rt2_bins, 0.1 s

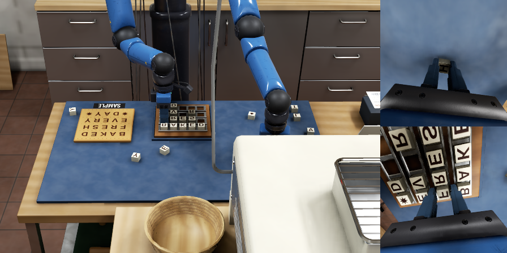R 448 -19 49, 0 0 -100, 100 0 0, 32. L 662 338 34, 0 0 -100, 17 98 0, 23. Base. Camera 2104 35 1203, -81 2 -58, 2 100 1

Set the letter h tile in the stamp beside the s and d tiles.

0 128 128 129 128 128 128 153 128 128 129 128 128 128 254 128 128 128
